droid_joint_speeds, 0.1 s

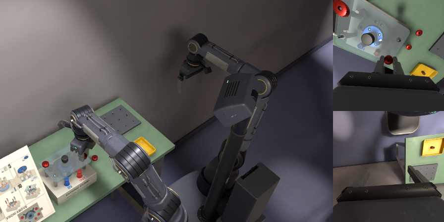R joints -27 6 -15 84 -18 95 11, 396 -243 256, 0 0 -100, 0 100 0, 110. L joints 13 9 12 95 -23 76 -151, 416 303 144, 0 0 -100, 41 -91 0, 24. Torso joints 433. Base. Camera -464 889 1479, 46 -54 -71, -67 -73 12

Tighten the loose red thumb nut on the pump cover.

[0.00, 0.00, 0.00, 0.00, 0.00, 0.00, 0.00, 0.00, 0.00, 0.00, 0.00, 0.00, 0.00, 0.00, 0.00, 0.64, 0.000, 0.000, 0.000, 0.00]
